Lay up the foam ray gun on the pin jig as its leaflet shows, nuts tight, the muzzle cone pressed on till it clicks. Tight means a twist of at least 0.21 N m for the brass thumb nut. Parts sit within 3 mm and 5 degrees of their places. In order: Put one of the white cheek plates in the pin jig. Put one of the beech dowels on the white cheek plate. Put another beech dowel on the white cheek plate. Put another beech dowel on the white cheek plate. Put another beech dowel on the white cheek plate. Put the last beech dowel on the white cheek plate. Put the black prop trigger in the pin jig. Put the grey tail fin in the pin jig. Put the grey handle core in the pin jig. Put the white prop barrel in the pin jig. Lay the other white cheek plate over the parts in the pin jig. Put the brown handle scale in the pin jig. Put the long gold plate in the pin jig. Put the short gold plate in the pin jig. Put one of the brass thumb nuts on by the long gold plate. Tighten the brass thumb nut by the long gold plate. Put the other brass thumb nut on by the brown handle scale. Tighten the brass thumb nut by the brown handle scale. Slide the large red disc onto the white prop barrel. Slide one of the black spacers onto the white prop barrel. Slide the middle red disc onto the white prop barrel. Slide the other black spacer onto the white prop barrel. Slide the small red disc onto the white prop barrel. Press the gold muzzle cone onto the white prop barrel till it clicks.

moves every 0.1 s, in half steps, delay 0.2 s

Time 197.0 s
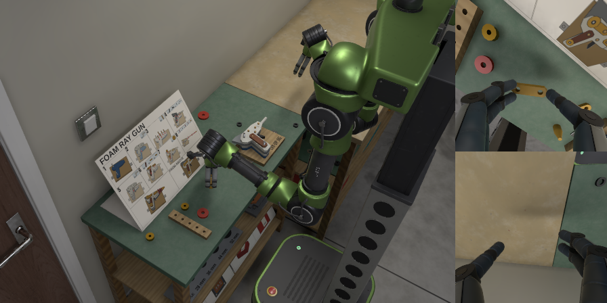C547 R588777633486597522453513413086t500448645i512552647m488551646e626765539 L495806499499600492501508600047t500533645i512469647m488469647e569765443

L511548506492500497500
L508542503
L506532501
L502518500
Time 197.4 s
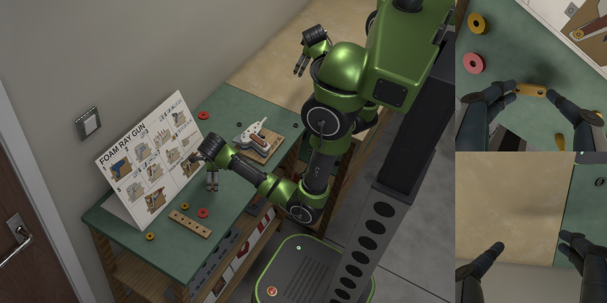C547 R588777633486597521453513413086t500448645i512552647m488551646e626765539 L497814500501599488501512599047t500533645i512469647m488469647e568765443

hold
hold
hold
Lt500497500i500504499m500504499
Lt500501500i500499499m500499499
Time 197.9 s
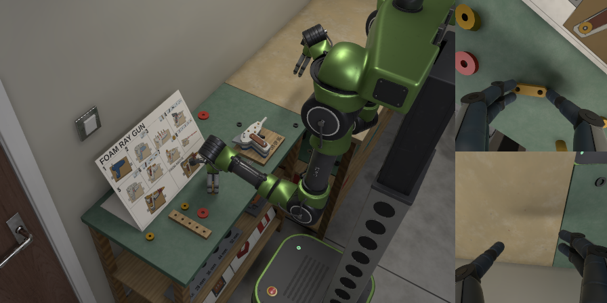C547 R588777633486597522453513413086t500448645i512552647m488551646e626765539 L497816501501599488501512599046t500532645i512469647m488469647e568765443

Lt500506501i500494500m500494500
Lt500508500i500493500m500492500
Lt500509500i500493500m500493500
Lt500508500i500496500m500496500
Lt500506500
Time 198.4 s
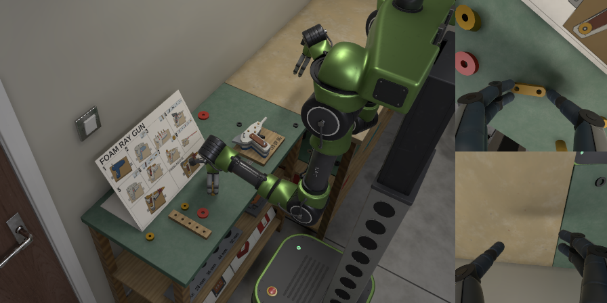C547 R588777633486597522453513413086t500448645i512552647m488551646e626765539 L497816500501599488501512599056t500536645i512463647m488463647e568765443

Lt500505501
L503504496506500501500
L503508492516498501500
L504510490520498501500
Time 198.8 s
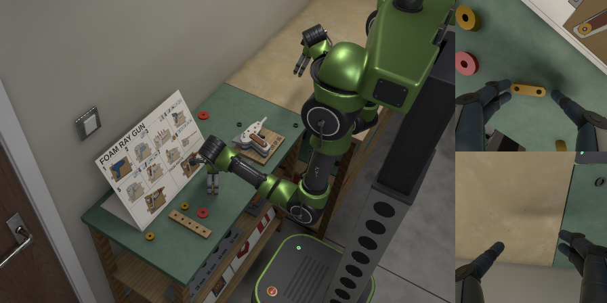C547 R588777633486597522453513413086t500448645i512552647m488551646e626765539 L497816500501599489501511599063t500541645i512461647m488461647e569765443

hold
hold
L502504498502500500500t500501500
Lt500500499
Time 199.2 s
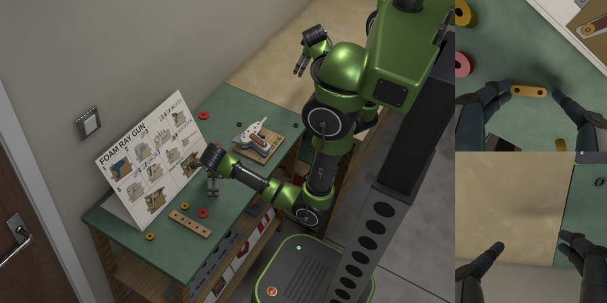C547 R588777632486597522453513413086t500448645i512552647m488551646e626765539 L497817500500600498500502600065t500543646i512461647m488461647e572765441

Lt500499500
Lt500497500i500504500m500504500
L501502496t500495500i500505500m500505500
L501502494i500505500m500505500
L501502494498502500500t500495500i500505500m500505500
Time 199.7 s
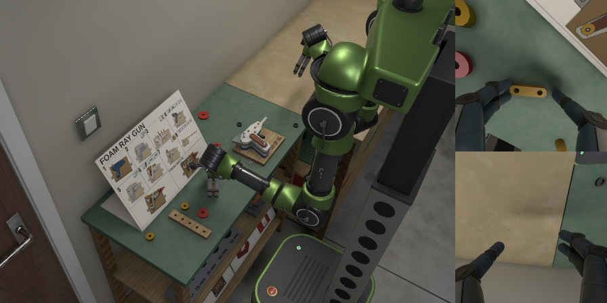C547 R588777633486597521453513413086t500448645i512552647m488551646e626765539 L497817500500600499500501600063t500542645i512462647m488462647e572765441

L501500496t500495500i500505500m500505500
L501492496t500495500i500505500m500505500
L503484496t500500501i500505500m500505500
L502470498t500498500i500502500m500502500
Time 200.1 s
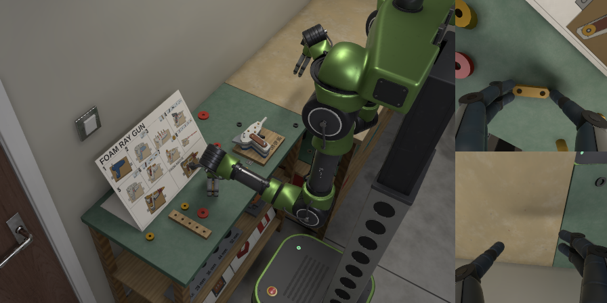C547 R588777633486597522453513413086t500448645i512552647m488551646e626765539 L497817499500600498501502600053t500538645i512468647m488467647e572765441

L502464498t500494499i500503499m500504499
L502472500t500492499m500503499
Li500504499m500504499
Lt500495499i500505499m500505499
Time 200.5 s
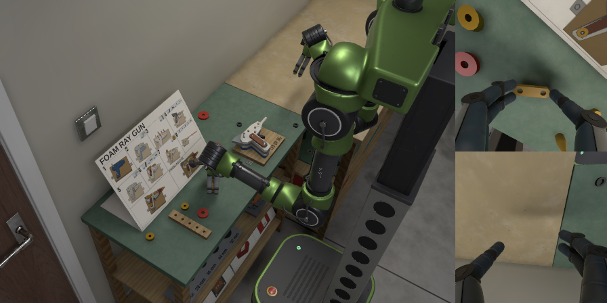C547 R588777633486597522453513413086t500448645i512552647m488551646e626765539 L497812499500600498501502600050t500536645i512470647m488469647e572765441

L500498498t500496500i500505500m500505500
Lt500496501
Lt500497501i500503501m500503501
Lt500496501i500503501m500504501
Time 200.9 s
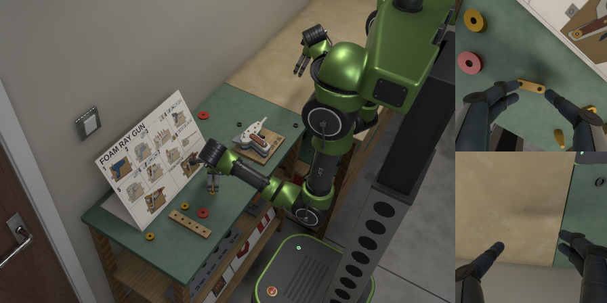C547 R588777633486597521453513413086t500448645i512552647m488551646e626765539 L497811499500600498501502600037t500529645i512475646m488475646e572765441

Lt500495500i500504500m500504500
Lt500495500i500505500m500505500
Lt500494500i500505500m500505500
Lt500495500i500505500m500505500
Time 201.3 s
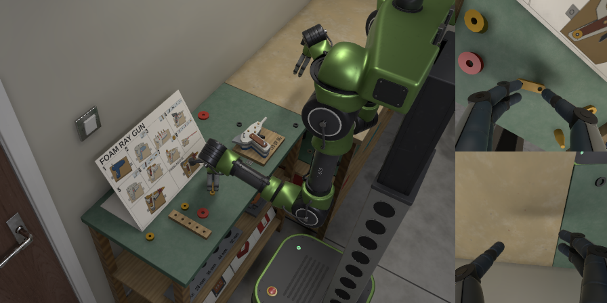C547 R588777633486597522453513413086t500448645i512552647m488551646e626765539 L497811499500600498501502600028t500524646i512479647m488479647e572765441

Lt500495500i500505500m500505500
Lt500494500i500505500m500505500
Lt500495500i500505500m500505500
Lt500495500i500505500m500505500
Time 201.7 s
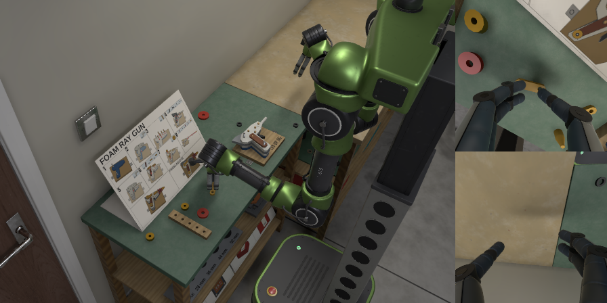C547 R588777633486597522453513413086t500448645i512552647m488551646e626765539 L497811499500600498501502600016t500518646i512484647m488485647e572765441

Lt500494500i500505500m500505500
Lt500494500i500505500m500505500
Lt500499500i500499500m500499500
L502500498500506500500t500512500i500489500m500488500
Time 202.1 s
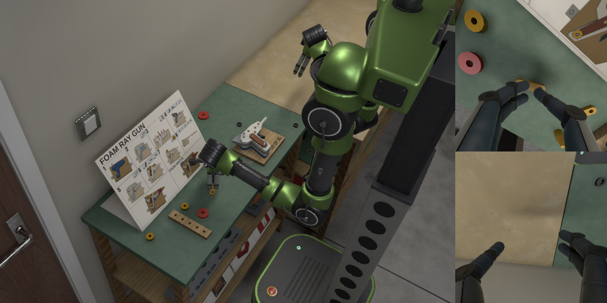C547 R588777633486597522453513413086t500448645i512552647m488551646e626765539 L497811499500600498501502600003t500511646i512490647m488490647e572765441

L504502499500516500500t500521500i500480500m500480500
L504504499500524500500t500526500i500475500m500474500
L504504499502528500500t500522500i500478500m500478500
L502502498502522500500
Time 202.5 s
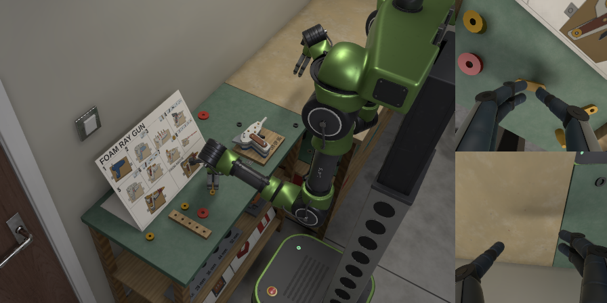C547 R588777633486597522453513413086t500448645i512552647m488551646e626765539 L497812499500600498506502600029t500524646i512478647m488478647e571765442

hold
L502500500
hold
hold
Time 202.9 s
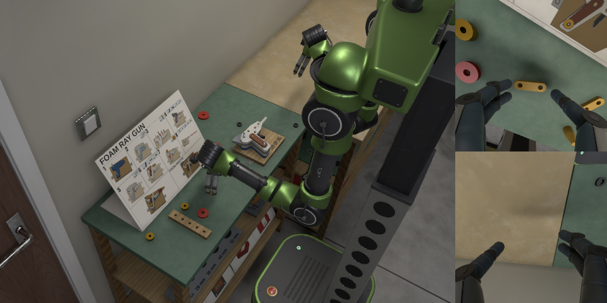C547 R588777633486597522453513413086t500448645i512552647m488551646e626765539 L497812499499600499517501598064t500541646i512461647m488461647e570765442

hold
L500512498
L500522498498500500500
L503528496
L502522498
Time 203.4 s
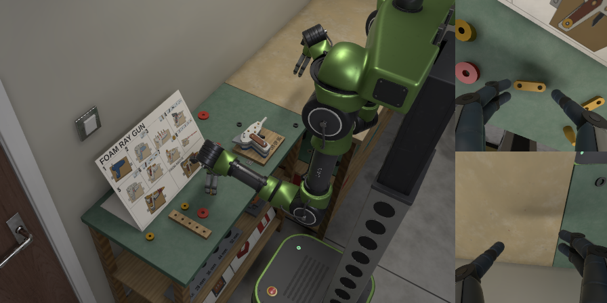C547 R588777633486597522453513413086t500448645i512552647m488551646e626765539 L497813499500600499518501598064t500542646i512460647m488460647e570765442

L502514498
hold
hold
hold
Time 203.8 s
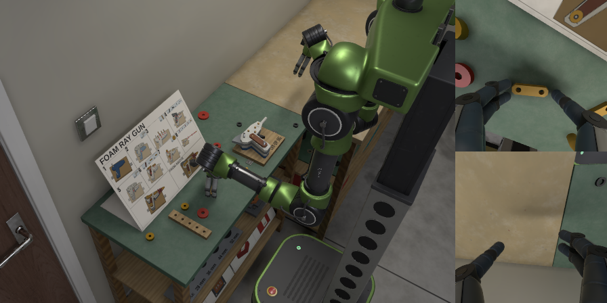C547 R588777633486597522453513413086t500448645i512552647m488551646e626765539 L497817499500600498518502598064t500541646i512460647m488460647e570765442

Lt500495500i500505500m500505500
hold
Li500505500m500505500
Lt500495500i500505500m500505500
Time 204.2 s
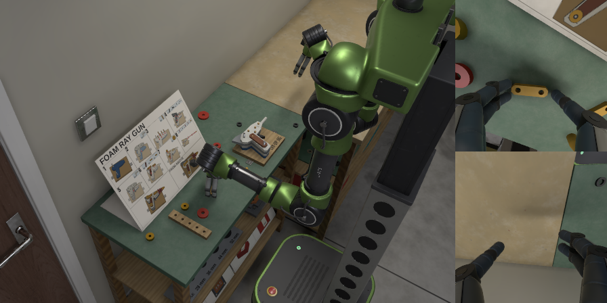C547 R588777633486597521453513413086t500448645i512552647m488551646e626765539 L497817500500600498518502598059t500540646i512463647m488463647e570765442

Lt500495500i500505500m500505500
Lt500495500i500505500m500506500
Lt500500499i500505500m500506500
Lt500497499i500502499m500502499
Lt500493499i500503499m500503499
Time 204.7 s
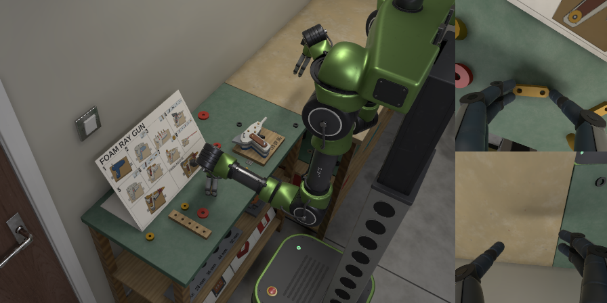C547 R588777633486597522453513413086t500448645i512552647m488551646e626765539 L497817499500600498518502598052t500538646i512469647m488469647e570765442

Lm500502499
Lm500503499
Li500504499m500504499
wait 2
L500492498
L500484498
L500470498
L502464498t500495499i500504500m500504500
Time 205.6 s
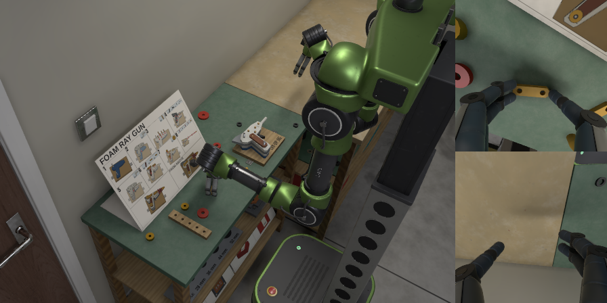C547 R588777633486597521453513413086t500448645i512552647m488551646e626765539 L497816499500600498517502598050t500536645i512469646m488469646e570765442

L502470498
hold
hold
hold
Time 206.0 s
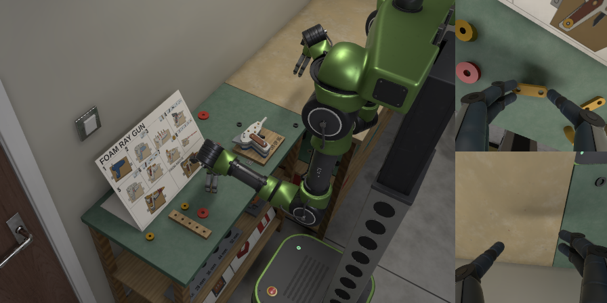C547 R588777633486597522453513413086t500448645i512552647m488551646e626765539 L497811499500600498517502598047t500534645i512470646m488470647e570765442

hold
L508476510500504500500
L516452525498508500500
L531436556496512499500
L544434583494516501500
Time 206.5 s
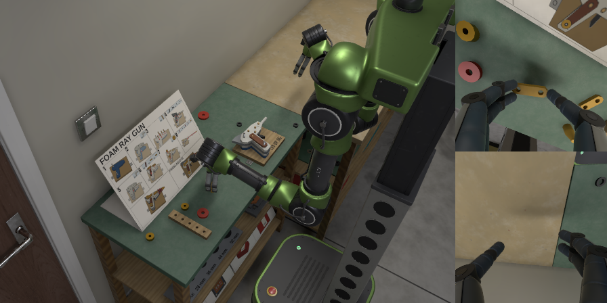C547 R588777633486597522453513413086t500448645i512552647m488551646e626765539 L498809500500600498519502598047t500534645i512470647m488470647e569765443

L555440603494518501500
L562448612496518501500
L565456615496516499500
L567462617496516499500
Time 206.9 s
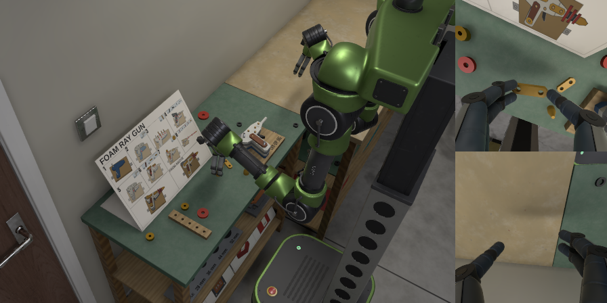C547 R588777633486597522453513413086t500448645i512552647m488551646e626765539 L505799514498600494528506596047t500534645i512470647m488470647e563765448

L567468617496516499500
L566472619496516499500
L565480615496516499500
L560490608496516499500
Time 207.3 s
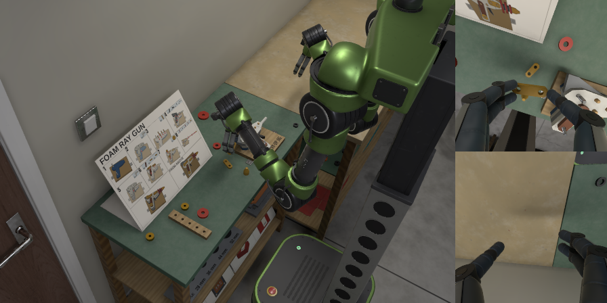C547 R588777633486597522453513413086t500448645i512552647m488551646e626765539 L516792535498600491537509593047t500534645i512470647m488470647e558763459

L550506588496516499500
L537516565496514499500
L522516536498510500500
L511508516
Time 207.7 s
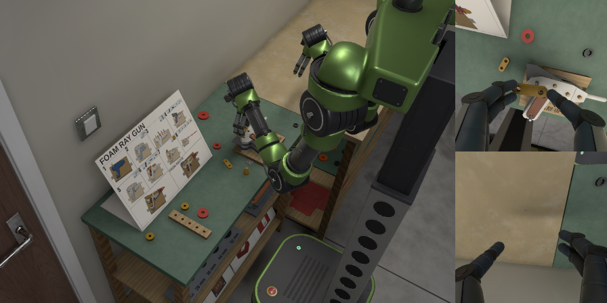C547 R588777633486597521453513413086t500448645i512552647m488551646e626765539 L526792553497599488545513588047t500534645i512470647m488470647e555760471

hold
hold
L501498496502500500500
hold
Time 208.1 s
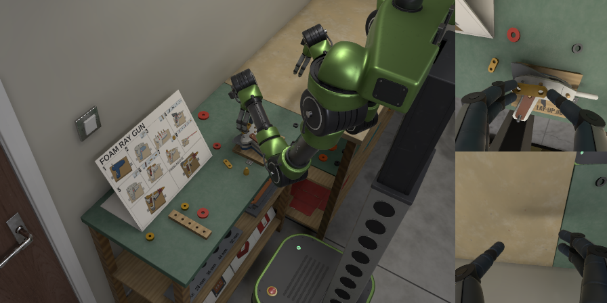C547 R588777633486597521453513413086t500448645i512552647m488551646e626765539 L528793556496599487548513587047t500534645i512470647m488470647e555760472

hold
L501502496502500502500
L501506496503498505500
L501510496
